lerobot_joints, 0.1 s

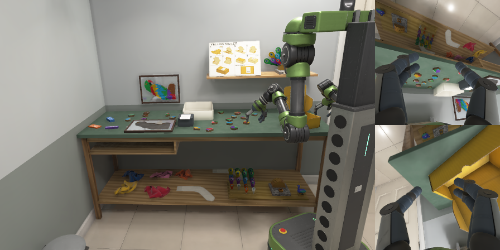R joints 6 -22 139 -38 -109 -63, 361 -325 127, 46 -10 -88, 58 78 22, 64, tips 0 -41 146, 12 40 147, -12 40 147. L joints -20 -16 137 -49 -101 -89, 415 204 152, 41 0 -91, 16 99 7, 72, tips 0 45 145, 12 -44 147, -12 -44 146. Torso joints 636. Base. Camera -916 1185 703, 88 -35 -33, -38 -92 -4
{"right_j1.pos": 6.4, "right_j2.pos": -21.6, "right_j3.pos": 138.9, "right_j4.pos": -38.1, "right_j5.pos": -109.3, "right_j6.pos": -63.5, "right_grip.pos": 50, "right_thumb_x.pos": 0.0, "right_thumb_y.pos": -40.7, "right_thumb_z.pos": 145.7, "right_index_x.pos": 11.5, "right_index_y.pos": 40.1, "right_index_z.pos": 146.9, "right_middle_x.pos": -11.5, "right_middle_y.pos": 39.8, "right_middle_z.pos": 147.1, "left_j1.pos": -20.1, "left_j2.pos": -16.1, "left_j3.pos": 136.9, "left_j4.pos": -48.5, "left_j5.pos": -100.6, "left_j6.pos": -89.2, "left_grip.pos": 57, "left_thumb_x.pos": 0.0, "left_thumb_y.pos": 45.0, "left_thumb_z.pos": 145.4, "left_index_x.pos": 11.5, "left_index_y.pos": -44.0, "left_index_z.pos": 146.8, "left_middle_x.pos": -11.5, "left_middle_y.pos": -43.7, "left_middle_z.pos": 146.4, "t1.pos": 636.3, "forward.pos": 0.0, "left.pos": 0.0, "turn_left.pos": 0.0}

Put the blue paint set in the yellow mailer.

{"right_j1.pos": 6.3, "right_j2.pos": -21.6, "right_j3.pos": 139.0, "right_j4.pos": -38.2, "right_j5.pos": -109.4, "right_j6.pos": -63.4, "right_grip.pos": 51, "right_thumb_x.pos": 0.0, "right_thumb_y.pos": -40.8, "right_thumb_z.pos": 145.9, "right_index_x.pos": 11.5, "right_index_y.pos": 39.9, "right_index_z.pos": 147.1, "right_middle_x.pos": -11.5, "right_middle_y.pos": 40.2, "right_middle_z.pos": 147.1, "left_j1.pos": -20.0, "left_j2.pos": -16.2, "left_j3.pos": 137.0, "left_j4.pos": -48.4, "left_j5.pos": -100.5, "left_j6.pos": -89.2, "left_grip.pos": 57, "left_thumb_x.pos": 0.0, "left_thumb_y.pos": 45.3, "left_thumb_z.pos": 145.3, "left_index_x.pos": 11.5, "left_index_y.pos": -44.3, "left_index_z.pos": 146.8, "left_middle_x.pos": -11.5, "left_middle_y.pos": -43.6, "left_middle_z.pos": 146.4, "t1.pos": 636.3, "forward.pos": 26.1, "left.pos": 54.6, "turn_left.pos": 3.4}
